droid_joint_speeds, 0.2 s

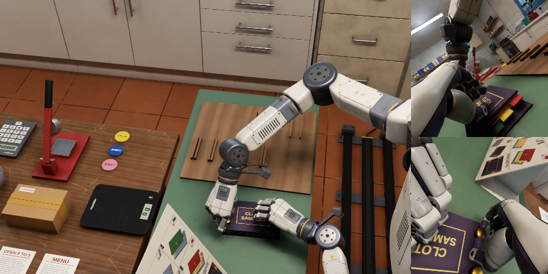R joints 80 43 -105 86 115 -41 -53, 553 -144 23, 0 -1 -100, 19 98 -1, 6, tips 18 32 106, 18 62 107, 6 44 64, -10 41 57, -22 41 52. L joints 17 4 -72 101 -52 -53 67, 445 -180 49, 64 -30 -71, -64 31 -70, 14, tips 15 -33 123, 21 -62 126, 4 -62 125, -12 -63 122, -28 -65 109. Torso joints 687. Base. Camera 378 761 1304, 17 -69 -71, -98 -20 -4

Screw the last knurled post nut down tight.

[0.34, 0.06, -0.56, 0.38, -0.70, 0.72, 1.56, 1.00, 0.000, 0.000, 0.000, 0.000, 0.000, 0.000, 0.000, 0.000, 0.000, 0.000, 0.003, -0.006, -0.001, 0.005, -0.001, -0.01, 0.00, 0.00, -0.02, -0.02, 0.01, 0.02, 0.55, 0.000, 0.000, 0.000, 0.000, 0.000, 0.000, 0.000, 0.000, 0.000, 0.000, 0.000, 0.000, 0.000, 0.000, 0.000, 0.007, 0.000, 0.000, 0.00]
